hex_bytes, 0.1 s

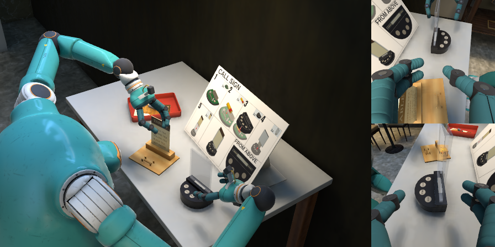R 96 1030 1017, -56 49 67, 76 -2 65, 92, tips 0 -55 145, 12 54 146, -12 54 147. L -73 948 1219, 55 67 -50, -69 2 -72, 30, tips 0 24 145, 12 -23 147, -12 -23 147. Base. Camera 1134, 1 61 79, 100 -2 0

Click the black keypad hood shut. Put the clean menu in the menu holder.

8B683976A7DA7DC7FD44780080080080080080080080080075479E7368467C67D4C3E800800800800800800800800800800800800
